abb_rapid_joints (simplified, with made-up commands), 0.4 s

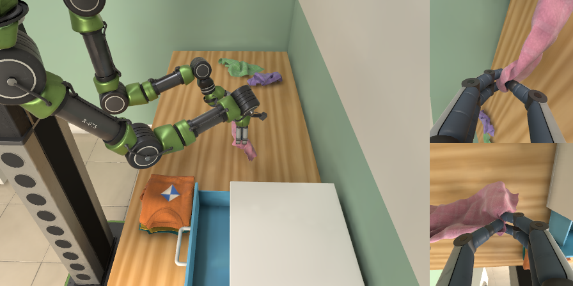R joints -30 29 74 34 -81 121, 562 133 952, 0 0 -100, 0 -100 0, 0, tips 0 -5 141, 12 9 145, -12 7 145. L joints 20 -5 111 14 -91 -9, 557 325 950, 84 0 -54, -53 -22 -82, 0, tips 0 7 145, 12 -3 148, -12 -2 147. Torso joints 708. Base. Camera 505 -779 1765, -3 74 -67, 100 3 -1
T_ROB_R: MoveAbsJ [-30.5,28.8,73.6,34.1,-81.0,121.4], v10, fine, tool0;
T_ROB_R: g_MoveTo 0.0;
T_ROB_R: Set_thumb [0.0,-4.7,141.3];
T_ROB_R: Set_index [11.5,8.7,145.4];
T_ROB_R: Set_middle [-11.5,7.3,144.5];
T_ROB_L: MoveAbsJ [20.1,-5.0,110.8,13.6,-91.3,-9.5], v10, fine, tool0;
T_ROB_L: g_MoveTo 0.0;
T_ROB_L: Set_thumb [0.0,7.2,145.3];
T_ROB_L: Set_index [11.5,-2.8,147.6];
T_ROB_L: Set_middle [-11.5,-2.1,147.2];
Set_torso [708.3];
Set_base [0.0,0.0,0.0];

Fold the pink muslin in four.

T_ROB_R: MoveAbsJ [-30.6,28.1,71.6,34.3,-78.7,120.0], v40, fine, tool0;
T_ROB_R: Set_thumb [0.0,8.1,134.9];
T_ROB_R: Set_index [11.5,-5.8,138.9];
T_ROB_R: Set_middle [-11.5,-4.6,139.0];
T_ROB_L: MoveAbsJ [20.3,-6.0,108.7,13.8,-88.0,-10.5], v40, fine, tool0;
T_ROB_L: g_MoveTo 0.5;
T_ROB_L: Set_thumb [0.0,-16.8,131.7];
T_ROB_L: Set_index [11.5,18.1,135.8];
T_ROB_L: Set_middle [-11.5,17.7,136.1];
